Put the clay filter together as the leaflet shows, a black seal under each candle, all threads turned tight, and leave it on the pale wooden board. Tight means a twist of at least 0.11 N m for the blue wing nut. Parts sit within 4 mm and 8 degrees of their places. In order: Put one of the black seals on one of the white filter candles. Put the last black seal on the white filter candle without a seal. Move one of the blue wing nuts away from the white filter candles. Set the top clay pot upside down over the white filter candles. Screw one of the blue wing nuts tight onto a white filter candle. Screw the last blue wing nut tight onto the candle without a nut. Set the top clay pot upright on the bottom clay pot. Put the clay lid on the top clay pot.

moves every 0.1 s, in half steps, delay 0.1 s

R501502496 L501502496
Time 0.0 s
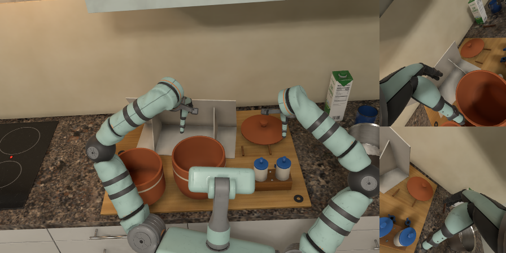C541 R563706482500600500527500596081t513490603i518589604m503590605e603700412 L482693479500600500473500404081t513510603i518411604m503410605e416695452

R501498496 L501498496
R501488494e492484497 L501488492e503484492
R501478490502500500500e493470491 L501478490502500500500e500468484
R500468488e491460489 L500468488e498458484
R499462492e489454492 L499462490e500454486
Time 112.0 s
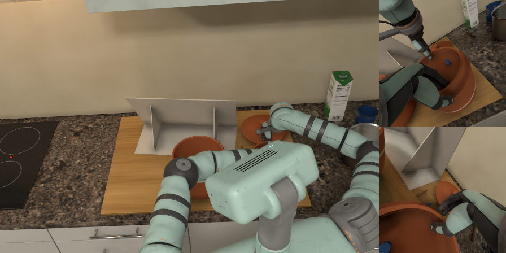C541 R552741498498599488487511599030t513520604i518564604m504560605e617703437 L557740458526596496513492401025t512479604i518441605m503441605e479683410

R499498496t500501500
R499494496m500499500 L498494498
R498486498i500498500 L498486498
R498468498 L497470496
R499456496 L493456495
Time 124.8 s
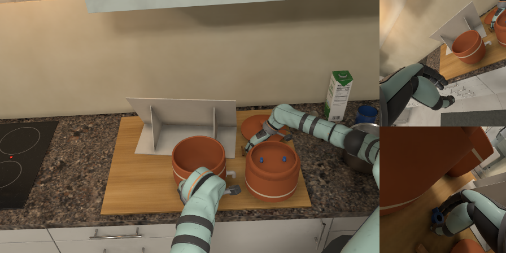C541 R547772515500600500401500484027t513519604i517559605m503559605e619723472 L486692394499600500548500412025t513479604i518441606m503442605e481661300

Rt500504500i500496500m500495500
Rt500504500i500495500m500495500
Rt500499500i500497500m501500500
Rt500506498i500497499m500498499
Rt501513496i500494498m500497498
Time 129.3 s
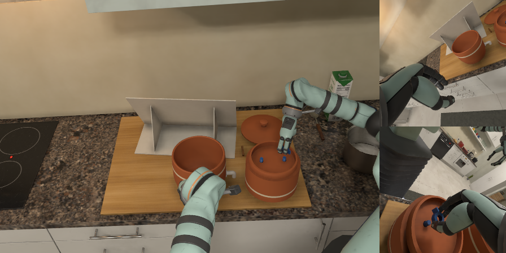C541 R565730478500600497446497416018t513523604i518554605m503555605e637711479 L486692394499600500548500412025t513479604i518441606m503442605e481661300

R496528499
R496522499
R496518501
R496516501
R496516499
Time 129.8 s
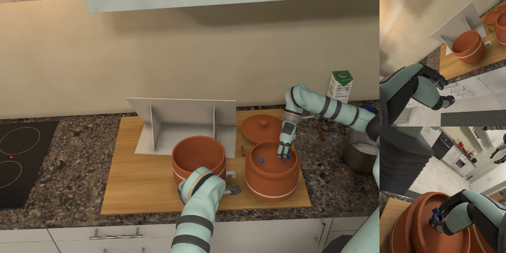C541 R565736478499600496446496416018t513523604i518554605m503555605e637714478 L486692394499600500548500412025t513479604i518441606m503442605e481661300

R496518499
R498516502
R496510501
R496506501
hold
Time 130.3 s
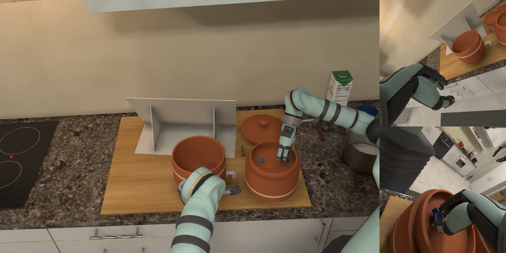C541 R565739477499600496446496416018t513524604i518555605m503555605e637716477 L486692394499600500548500412025t513479604i518441606m503442605e481661300

hold
R498500502494500503500t502511497i499492498m501495498
R498494502489500507500t501504499i500497499m500498499
R500492500489500509500t500499500i500501500m500501500
R501490494489500509500t500499500i500501500m500501500
R504490488489500509500t500498500i500502500m500502500
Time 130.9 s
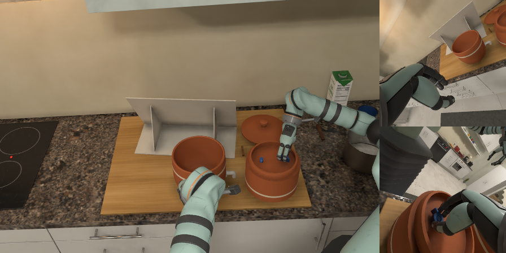C541 R566737477493599488446486417020t513522604i517555605m503556605e639717477 L486692395499600500547500412025t513479604i518441606m503442605e481661300

R504494484489500509500t500498500i500503500m500503500
R499498478487500508500t500494500i500506500m500507500
R494500473487500508500t500490500i500510500m500511500
R484504470i500509500
R472504470
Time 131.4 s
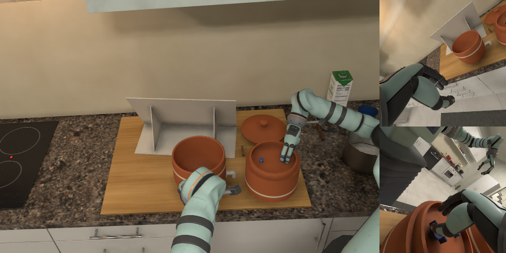C541 R565736470486597478448474419039t513514604i518565605m503566605e642720475 L486692394499600500548500412025t513479604i518441606m503442605e481661300

R462504483t500497500m501502500
R458504500
R461504517
R471504532
R491504539
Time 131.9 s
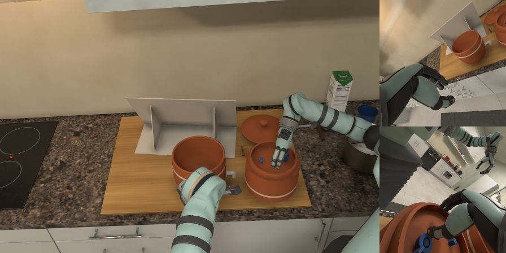C541 R557736470487597478448474419043t515512604i518567605m504568605e633720475 L486692394499600500548500412025t513479604i518441606m503442605e481661300

R509504540t497499500
R525504528t498498501
R535504513t498497501
R535504493
R528502475t501497500
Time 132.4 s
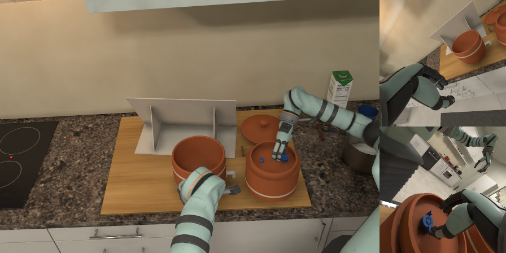C541 R563736477486597478448474419043t511511605i518567605m504568605e639718476 L486692394499600500548500412025t513479604i518441606m503442605e481661300

R511502465
R493504461t503499500e526516489
R476504469t503501500
R462504481t503502500
R458504498t501503499
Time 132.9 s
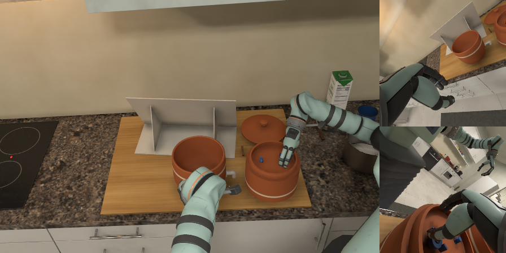C541 R562736468486597478448475419047t515508605i518567605m504568605e639721474 L486692394499600500548500412025t513479604i518441606m503442605e481661300

R458504514t499504499
R469506532t497503499
R488506541
R509504538t496499500
R524504530t497497501
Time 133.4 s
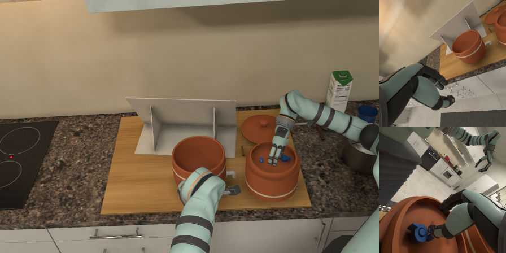C541 R558737475486597478448474419040t513514604i518567605m504568605e633719476 L486693394500600500548500412025t513479604i518441606m503442605e481661300

R533504512
R535504495t499496501
R527502477
R513502465t501498500
R493504463t502499500
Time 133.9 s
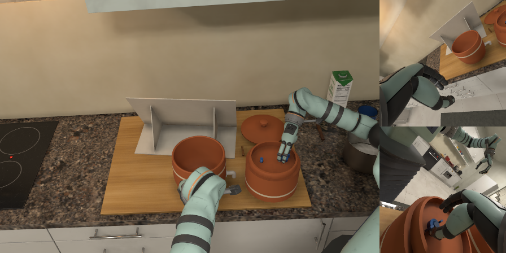C541 R566737472486597479448474419045t510510605i518567605m504568605e642720475 L486692394499600500547500412025t513479604i518441606m503442605e481661300

R476504467t503500500
R464504479
R456504496t501503500
R460504515
R469506532t498503500
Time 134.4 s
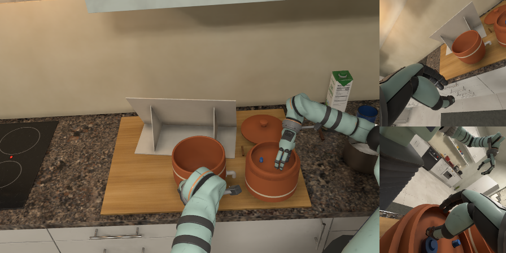C541 R559737468487597478448474419045t515510605i518567605m504568605e635721475 L486692394499600500548500412025t513479604i518441606m503442605e481661300

R487504539t497501500
R507504539t496499500
R524504531
R534504517t498497499
R533504494t499496499
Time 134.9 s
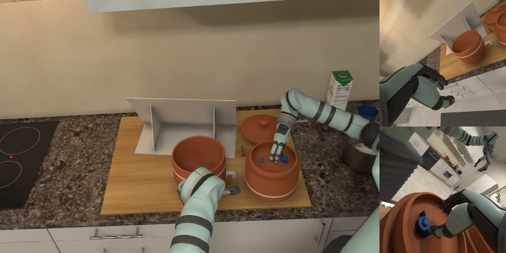C541 R562737477486597478448474419041t511514604i518567605m504568605e637719476 L486692394499600500548500412025t513479604i518441606m503442605e481660300

R527502477t500496500
R514502468t502496500
R499504464e532514490
R493504477
R495504491t503501501
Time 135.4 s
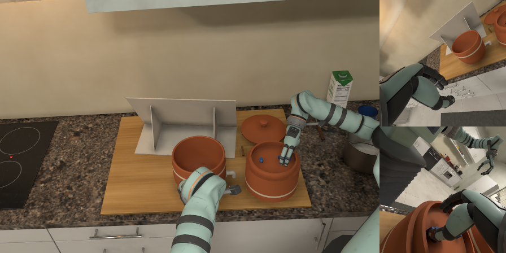C541 R566737470486597479448474419047t511508604i518567605m504568605e642721474 L486692394499600500548500412025t513479604i518441606m503442605e481661300

Rt503502501
Rt503503501
R496502503t501501500i500497500m500497500
R498496514507504495500i500495500m500495500
R501492524515508490500t499500500m500495500
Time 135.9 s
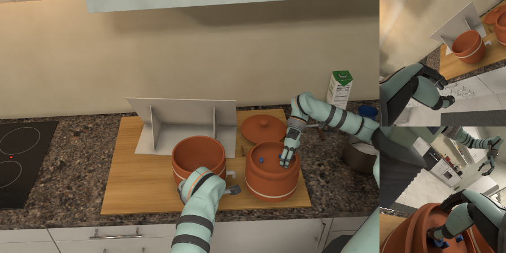C541 R566736471487597481446477419044t513509605i518565605m504566605e642720475 L486692394499600500547500412025t513479604i518441606m503442605e481661300

R496498528518510486500t499505500i500498500m500499500
R490504529518510486500t499502500i500499500m500498500
R487508520518510486500t500505500m500499500
R487512510518510488500t500505500
R491518505511506493500t500506500i500497500m500498500
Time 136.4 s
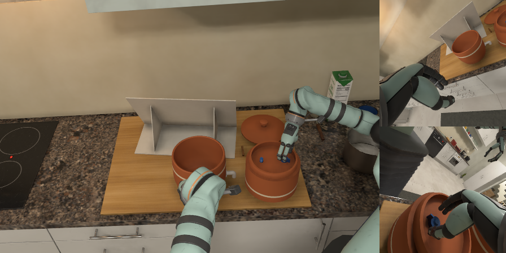C541 R565737477498600497438496422038t513512605i518562605m504562605e640715477 L486692394499600500548500412025t513479604i518441606m503442605e481661300

R496522501t500502500i500499500m499500500
R496518499t500504500i500498500m500499500
R496514499t500501500i500501500m500501500
hold
R496504501t500499500
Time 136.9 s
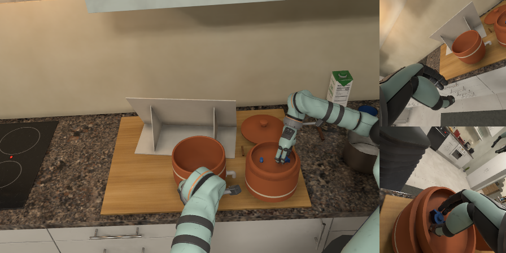C541 R565741477500600500437500423031t513517605i517561605m504562605e640717476 L486692394499600500547500412025t513479604i518441606m503442605e481661300

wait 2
Rt500504500i500498500m500497500
Rt500506500i500496500m500495500
Ri500496500m500495500
Rt500505500i500496500m500495500
Rt500505500i500496500m500495500
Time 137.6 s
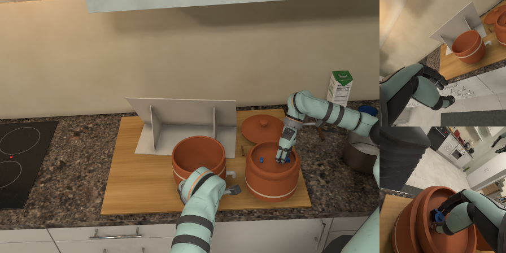C541 R565741478499600500437500423022t513522605i517557605m504556606e640717476 L486692394499600500548500412025t513479604i518441606m503442605e481661300

Rt500503500i500496500m500495500
Rt500504498i500498499m500498499
Rt501513496i500493498m500496498
Rt502522492i500488496m500494497
Rt501520493
Rt501515496i499491498m500495498
hold
R494502499500506498500
R494502501500530498500i500491497
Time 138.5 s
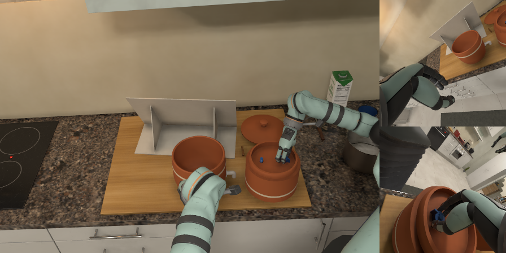C541 R565741477500600500433500426019t513524604i517555605m503555605e641717476 L486692394499600500547500412025t513479604i518441606m503442605e481661300

R496504501500556500500
R496502501500568500500e569512483
R496502501500570500500t501516495m501494498
R496504501500570500500t501518494i499489497
R496504501500570500500t501521492i499488496m501492497
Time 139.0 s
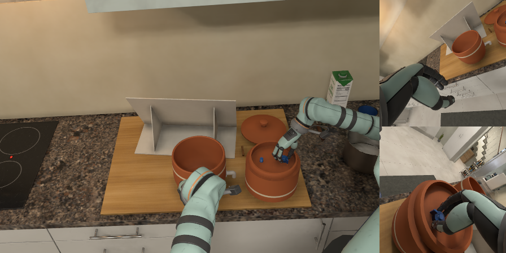C541 R565741477500600500402500482018t512524604i518555605m504556605e651718474 L486692394499600500548500412025t513479604i518441606m503442605e481660300

R496502501500570500500t502521492i499487496m500492497e548494490
R496502501498570500500t504521492
R496502501498570500500
R496502501500566500500e521490497
R496502501500542500500
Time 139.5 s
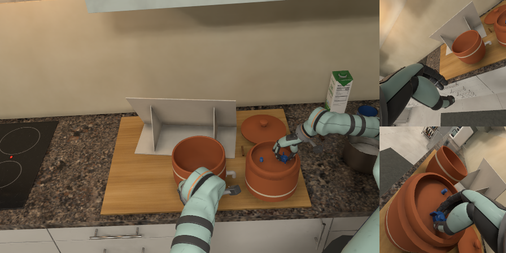C541 R565741477500600500408500540018t509525604i519555605m503557605e654717474 L486692394499600500548500412025t513479604i518441606m503442605e481661300

hold
Rt508520493m500490497
hold
Rt507516495i498491497m500493497
Rt502506499i499497499m500498499
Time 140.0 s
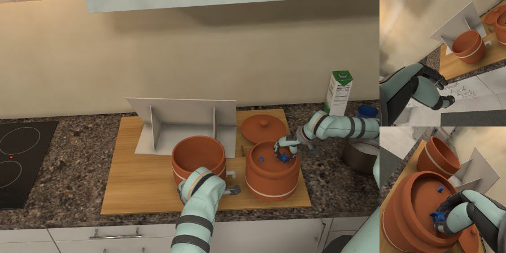C541 R565741477499600500411500545018t510525604i519554605m503556606e653717474 L486692394499600500547500412025t513479604i518441606m503442605e481660300

Rt499500500i500501500m500501500
Rt499499500m500502500
Rt500499500i500502500m500502500
Rt500498500i500502500m500503500
Rt501494500i500504500m500504500
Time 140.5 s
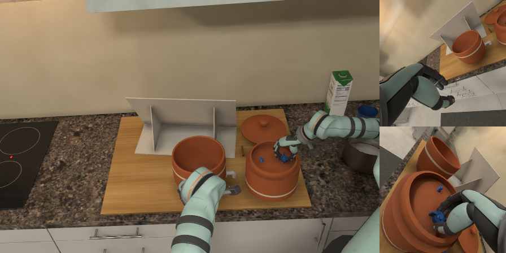C541 R565741478500600500411500546024t509522604i519558605m503560606e653717474 L486692394499600500548500412025t513479604i518441606m503442605e481660300

Rt502494500i499505500m500502500
Rt503496500
Ri499501500
Rt502500500
R496494499
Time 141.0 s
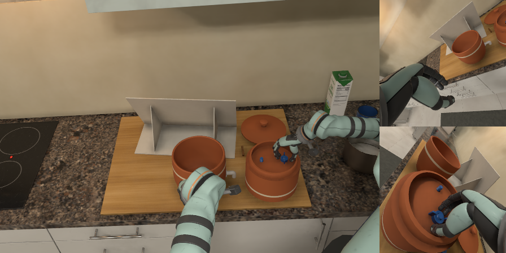C541 R565740478500600500411500546031t512517604i518562605m503561606e653717474 L486692394499600500548500412025t513479604i518441606m503442605e481660300

R496484499
R496470499
R494462499
R494466501
R496478501
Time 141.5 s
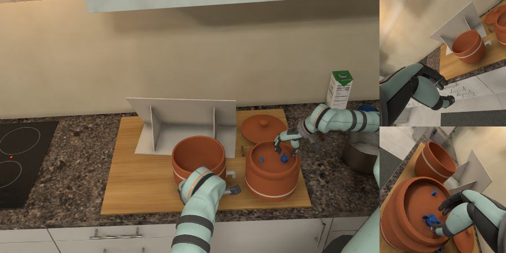C541 R565732478500600500411500546031t512517604i518561605m503561606e652711477 L486692394499600500548500412025t513479604i518441606m503442605e481660300

R496492499
hold
hold
R496496514504498501500t500497500i500503500m500503500
R498490528508494503500
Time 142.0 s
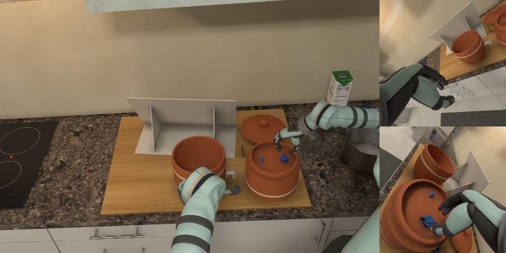C541 R565730479500600501411499545032t512517604i518562605m503562606e652709477 L486692394499600500548500412025t513479604i518441606m503442605e481660300

R505488549514488504500
R515490571522480505500e555504481
R523504582522474503500e564518474
R531522585518472500500
R534542579514468498500
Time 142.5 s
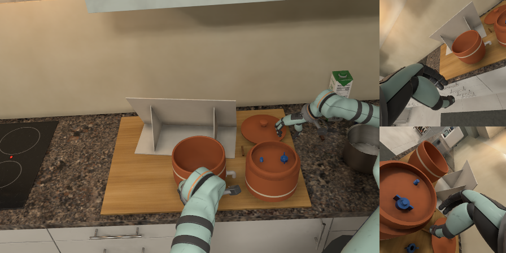C541 R572731501494598518403490522037t512515604i518564605m503564606e660712473 L486692394499600500547500412025t513479604i518441606m503442605e481661300

R533556567509466495500
R525566552501466492500
R517570537495466491500
R509570523491468491500
R502566514487468490500
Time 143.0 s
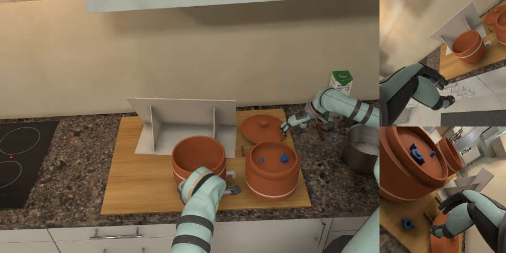C541 R579749512495599512401497490037t512515604i518564605m503564606e660719471 L486692394499600500548500412025t513479604i518441606m503442605e481661300

R497562508483470490500
R492556501481472489500
R488548496481474489500
R487542492481476491500
R487530492485482494500
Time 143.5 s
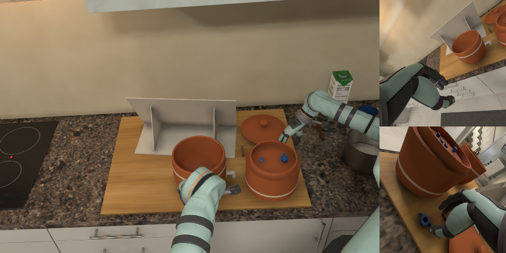C541 R578761511502600495406500467037t512515604i518564605m503564606e647722474 L486692394499600500548500412025t513479604i518441606m503442605e481661300

R491518495490490497500
hold
hold
hold
hold
